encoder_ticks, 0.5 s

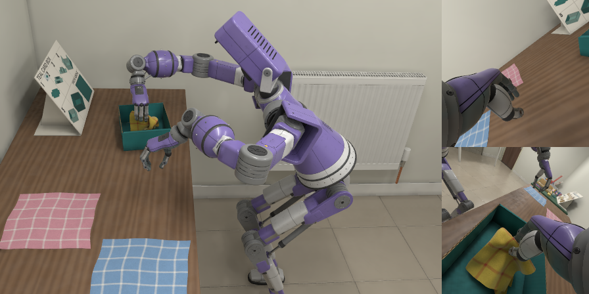R joints 124 43 -81 62 121 -88 -78, 591 -217 86, 0 0 -100, -14 99 0, 0, tips 18 41 124, 22 58 127, 3 54 125, -13 50 122. L joints 147 63 -103 128 59 -71 72, 534 195 133, 14 0 -99, -99 0 -14, 27, tips 15 -26 124, 21 -68 125, 4 -68 126, -13 -68 121. Torso joints 270. Base. Camera 491 1516 1051, -11 -84 -54, -99 10 6
3458,2538,1127,2759,3430,1042,1166,0,18,41,124,22,58,127,3,54,125,-13,50,122,3721,2760,877,3507,2718,1236,2866,27,15,-26,124,21,-68,125,4,-68,126,-13,-68,121,270,0,0,2048

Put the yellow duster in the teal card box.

3412,2527,1129,2810,3409,1107,1194,0,19,71,109,19,35,117,4,45,121,-13,47,121,3721,2760,877,3507,2717,1237,2866,26,15,-26,124,21,-68,125,4,-68,126,-13,-67,122,270,0,0,2048
